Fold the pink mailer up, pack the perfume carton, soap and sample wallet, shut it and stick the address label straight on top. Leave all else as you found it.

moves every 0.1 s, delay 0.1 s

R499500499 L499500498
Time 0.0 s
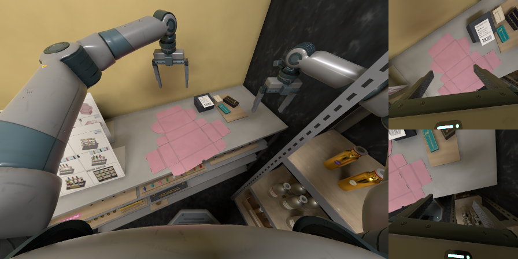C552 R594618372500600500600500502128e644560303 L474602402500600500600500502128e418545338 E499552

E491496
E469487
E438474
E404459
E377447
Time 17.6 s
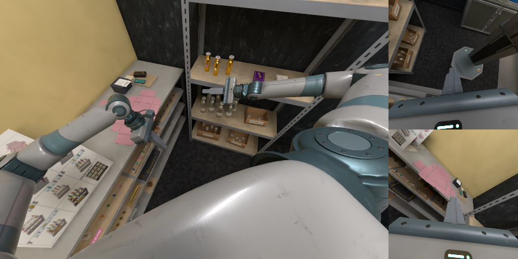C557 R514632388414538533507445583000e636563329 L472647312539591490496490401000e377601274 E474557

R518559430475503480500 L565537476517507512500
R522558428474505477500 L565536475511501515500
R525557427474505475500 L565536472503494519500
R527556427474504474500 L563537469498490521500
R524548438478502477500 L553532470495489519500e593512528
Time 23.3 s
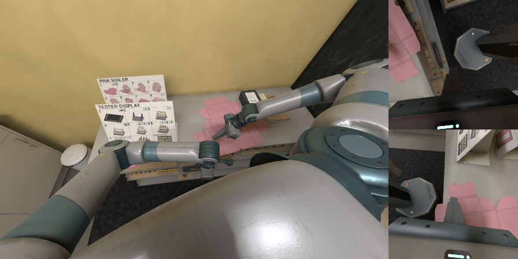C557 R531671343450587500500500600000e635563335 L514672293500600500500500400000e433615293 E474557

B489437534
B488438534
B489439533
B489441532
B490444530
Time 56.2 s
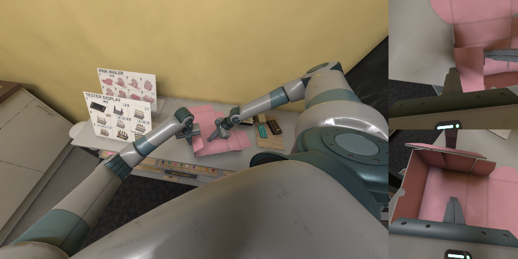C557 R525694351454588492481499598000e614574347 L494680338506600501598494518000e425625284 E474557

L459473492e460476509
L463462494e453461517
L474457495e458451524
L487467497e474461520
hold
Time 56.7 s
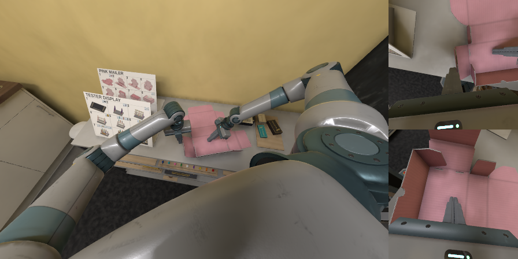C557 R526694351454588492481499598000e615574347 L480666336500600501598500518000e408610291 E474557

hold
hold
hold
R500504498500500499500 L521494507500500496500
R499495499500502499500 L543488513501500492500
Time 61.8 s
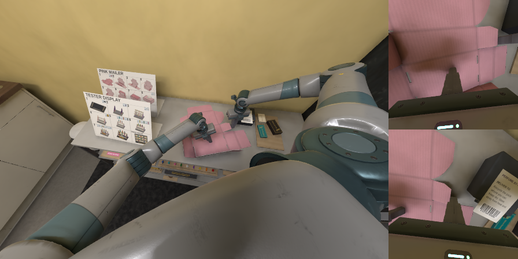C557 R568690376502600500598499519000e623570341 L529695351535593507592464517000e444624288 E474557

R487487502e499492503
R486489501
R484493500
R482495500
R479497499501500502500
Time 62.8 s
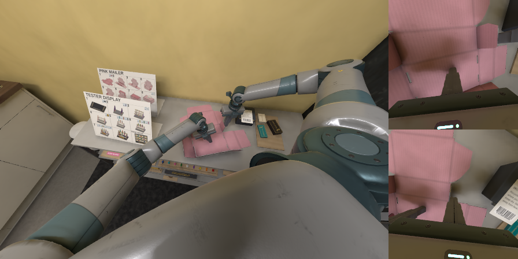C557 R552684375487599497597513519000e622569343 L529695351536593506592464517000e445624288 E474557

R493501499
hold
hold
hold
R489505497499500508500
R480510496498500514500
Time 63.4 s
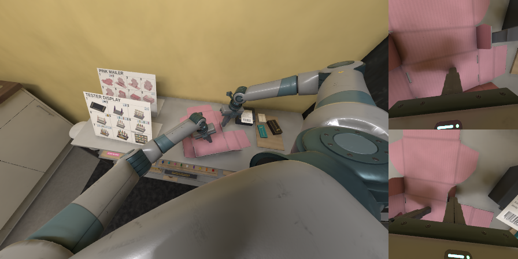C557 R550684375482598496597518519000e622570342 L529695351535593506592464517000e444624288 E474557

R475516495498501514500
R474518495498500510500
R476518495499500505500
R479516496
R485513497e488505508
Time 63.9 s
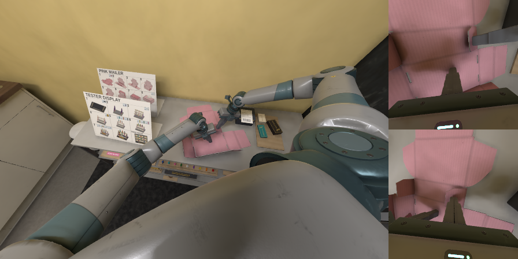C557 R540691373467594494592534518000e618576343 L529695351535593506592464517000e444624288 E474557

R491510498
R496506499
R500502500
R510493501
R521483503500500499500
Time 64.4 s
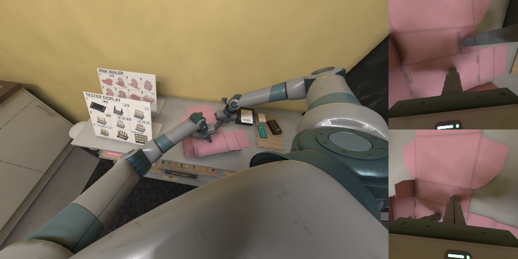C557 R537693373467594494592534518000e617576345 L529695351535593507592464517000e444624288 E474557

R532477505501500493500
R535474506502500487500
R528467505503500488500
R519461503502497492500
R510469500503483496500
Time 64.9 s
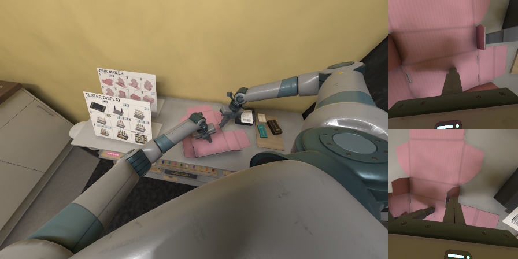C557 R549681375478598496596522519000e625567340 L529695351535593506592464517000e444624288 E474557

R504484497504466496540
R501497495505454496540e492496508
R500501495506450495540e490496510
R500501495506450495540
R500500494506450495540
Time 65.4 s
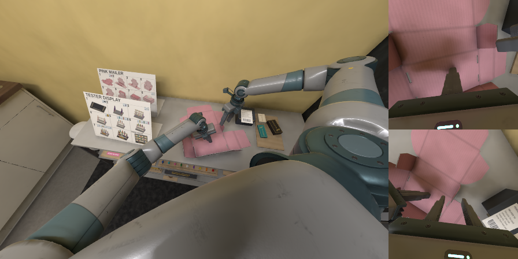C557 R551675374487599494572513569067e623565342 L529695351535593506592464517000e444624288 E474557

R500500495506450495540
R501501495506450495534
R500501496506450496500e492496507
R500500497505452496500
R499500499504467497500
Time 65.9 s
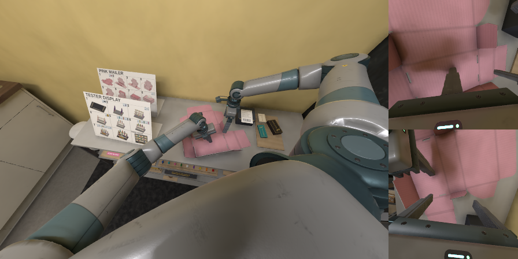C557 R551675372498600498503502600128e620564345 L529695351535593506592464517000e444624288 E474557

R500501499502483498500
R500501499
hold
hold
R499514499500500500500
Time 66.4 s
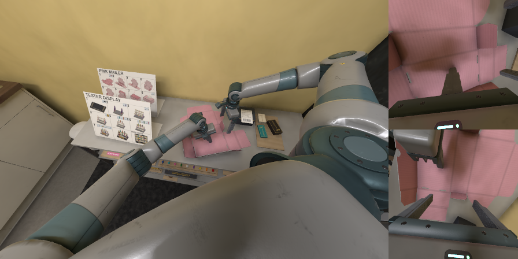C557 R551675372500600500481500598128e619564346 L529695351535593506592464517000e444624288 E474557

R498527499500499500500
R498538498
R499537497
R501527494
R502514491
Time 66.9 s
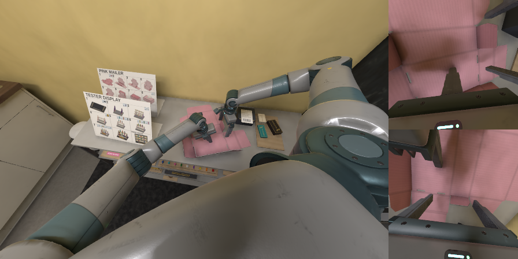C557 R551688371500600500480500598128e615570347 L529695351535593506592464517000e445624288 E474557

R502500488499500500500
R502490486498500500500
R503483483496500500500
R504480479495500499500
R506480475493500498500
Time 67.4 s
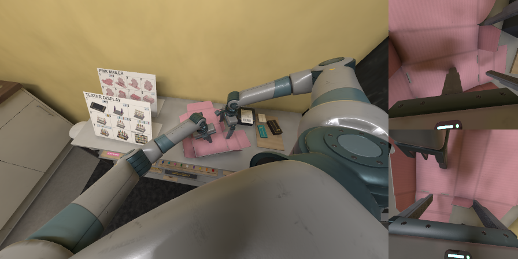C557 R552683366500600498480502598128e619568345 L529695350535593506592464517000e445624288 E474557

R506483470492500498500
R507488467492500498500
R508493465492500498500e506494496
R508498464491500498500
R508503464491500498500
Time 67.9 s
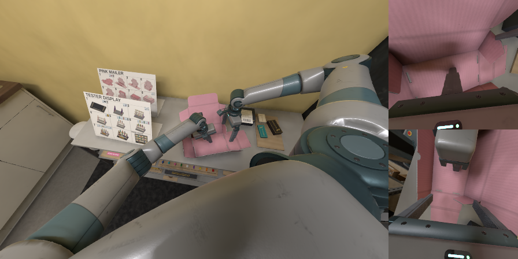C557 R554676355502600492480508598128e623565343 L529696351535593506592464517000e445624288 E474557

R508509465
R508514467
R508513467
R509510469496500499500
R507508477498500499500
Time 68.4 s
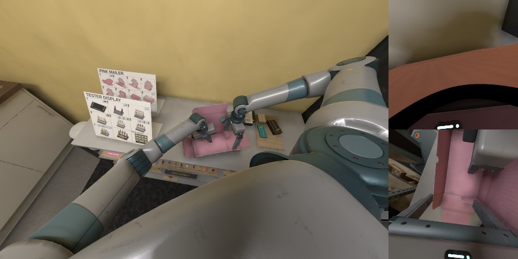C557 R557677343502599490480510597128e626566340 L529696351535593506592464517000e445624288 E474557

R506508483500500500500
R504510490504500501500
R503513493508500501500
R502515496511500502500
R501515497511500502500
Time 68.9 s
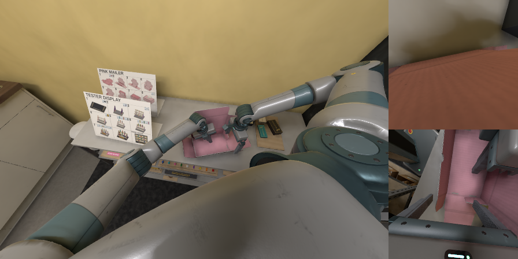C557 R558680340499600503479497598128e629568336 L529696351535593506592464517000e444624288 E474557

R500512501
R499509504500501500486
R499508508
R499509512496500499466
R500511506495500498500
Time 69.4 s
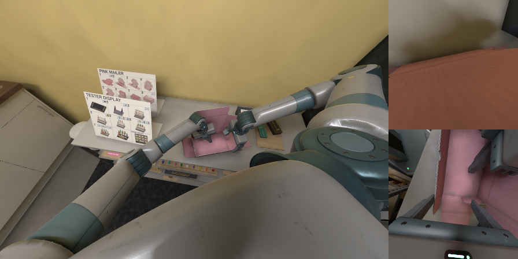C557 R557681343497599512480488597103e630569336 L529696351535593506592464517000e445624289 E474557

R502513497493500498500
hold
hold
hold
R503513495494500498503 L499505499
R504513494 L498493499500500500500
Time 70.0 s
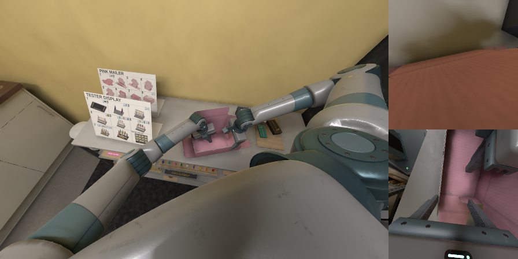C557 R557681345498599511480489597093e629569337 L529696352535593507592464517000e445624289 E474557

L493473497e482493506
R503513495 L487452494e471488509
L483438492
L479437491499500500510
L472442490499500500507
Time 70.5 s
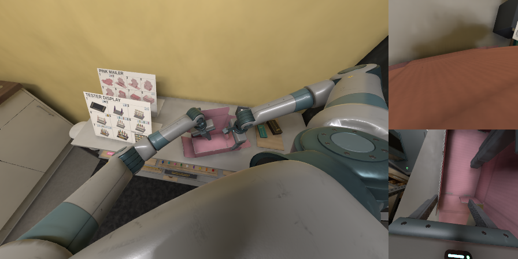C557 R557681344498599511480488597097e629569336 L525679349535593507592464517000e434620291 E474557

L461451488
L449467486499500500505
L440483485499500499511e444496486
Re493501507 L435495485
L433501485500500500506
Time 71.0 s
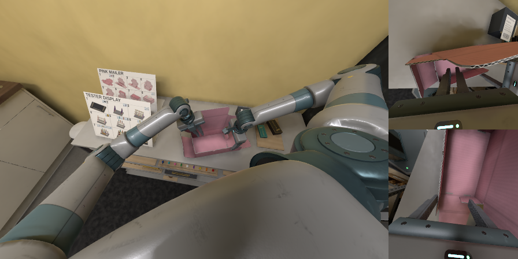C557 R557681344498599511480488597097e629569336 L508662344536593507592464517015e417617289 E474557

L433503485
L434505485499500500506
L434507485
L439512486499500499507
L458530490
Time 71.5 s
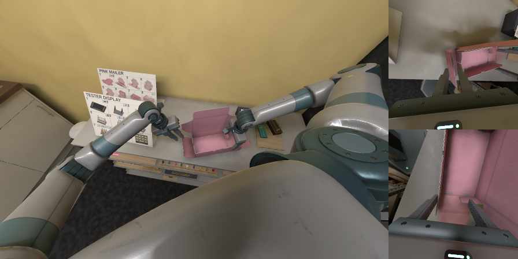C557 R557681344498599511480488597097e629569336 L478663338536593507591463518027e393617276 E474557

L481546495
L496540498
L501522500
hold
hold
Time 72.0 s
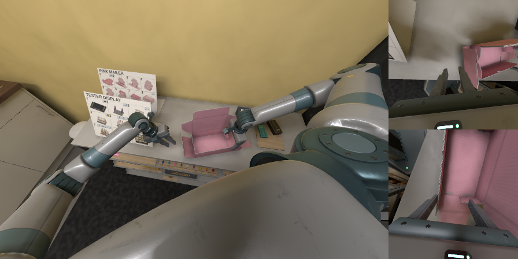C557 R557681344498599511480488597097e629569336 L468676335537593507591462518034e388621266 E474557

hold
L512510502
L522518505
L526518505501500499500
L521510505501499498500
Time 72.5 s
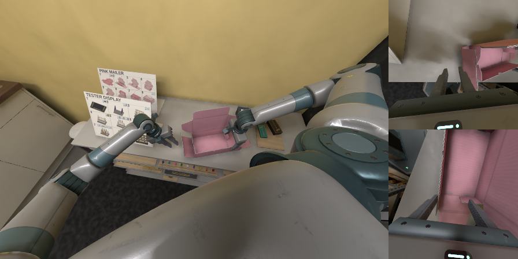C557 R557681344498599512480488597097e629569336 L474680336537593507591462518034e393623268 E474557

L519504504502499496500
L521502504501500495500
L527498505502500492500e510505503
L533495507502500490500
L536494507502500492500
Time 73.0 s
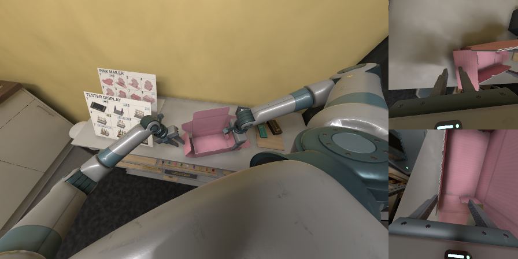C557 R557681344498599512480488597097e629568336 L484680339546588509587453517034e398626269 E474557

L535495507
L534499507
L532503506
L528504506
L524505504499500502500
